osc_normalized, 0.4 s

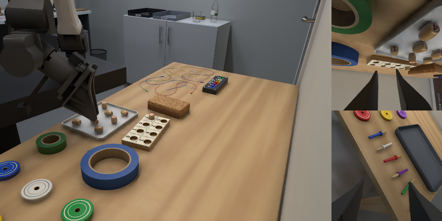R 310 -379 76, 60 49 -63, 80 -43 43, 75. L 369 125 58, 60 50 -63, -71 70 -11, 30. Camera 819 -193 347, -53 71 -46, 79 62 4

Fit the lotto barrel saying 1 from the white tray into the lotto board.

[0.000, 0.000, 0.000, 0.000, 0.000, 0.000, -1.00, -0.004, 0.004, -0.028, 0.011, 0.010, -0.004, 0.19]
